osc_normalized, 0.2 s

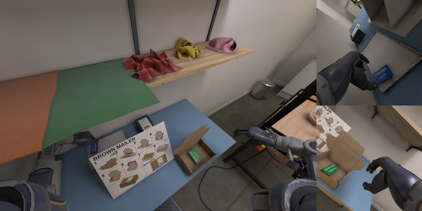R 391 -450 1049, 27 26 -93, 69 62 38, 36, tips 14 21 124, 23 72 125, 7 72 125, -10 40 66, -21 39 59. L 446 470 883, 19 8 -98, -38 92 0, 48, tips 15 -4 124, 15 -89 126, 6 -44 74, -10 -40 66, -22 -39 60. Base. Head 0 45. Camera 114 0 1593, 70 0 -71, 0 -100 0

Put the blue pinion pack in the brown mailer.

[-0.002, -0.002, 0.000, 0.000, 0.000, 0.000, 0.26, 0.000, 0.000, 0.000, 0.000, 0.000, 0.000, 0.000, 0.000, 0.000, 0.000, 0.000, 0.000, 0.000, 0.000, 0.000, -0.007, 0.005, -0.080, 0.000, 0.000, 0.000, 0.08, 0.006, -0.025, 0.000, 0.000, 0.026, 0.000, 0.000, 0.000, 0.000, 0.000, 0.000, 0.000, 0.000, 0.000, 0.000, 0.000, 0.000, 0.000, 0.000, 0.000]
